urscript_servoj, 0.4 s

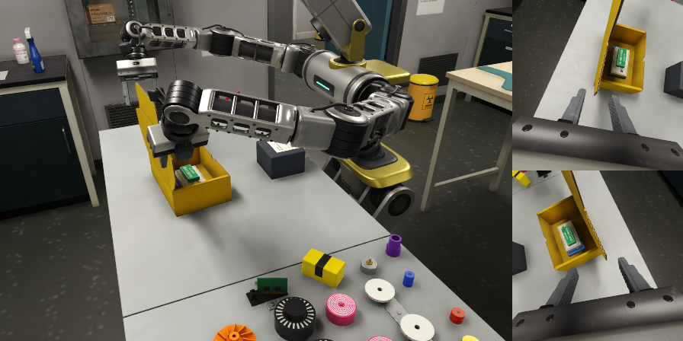R joints 105 31 -93 43 -51 89 -67, 600 -195 208, 7 58 -81, 99 -12 -1, 68. L joints 103 38 -88 57 -55 87 -59, 573 192 208, 7 -58 -81, -99 -13 1, 41. Torso joints 345. Base. Camera 659 970 623, -28 -81 -51, -94 34 -2
servoj([1.8270, 0.5347, -1.6312, 0.7477, -0.8851, 1.5540, -1.1708]) # right
rq_move(97) # right
servoj([1.7985, 0.6645, -1.5335, 1.0016, -0.9600, 1.5142, -1.0379]) # left
rq_move(161) # left
set_torso([0.345])
set_base([0.000, 0.000, 0.0000])

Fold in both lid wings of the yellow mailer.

servoj([1.7716, 0.5254, -1.6334, 0.8173, -0.8968, 1.4678, -1.1364]) # right
rq_move(123) # right
servoj([1.7391, 0.6454, -1.5403, 1.0386, -0.9763, 1.4408, -1.0228]) # left
rq_move(196) # left
set_base([0.000, 0.000, -0.0001])
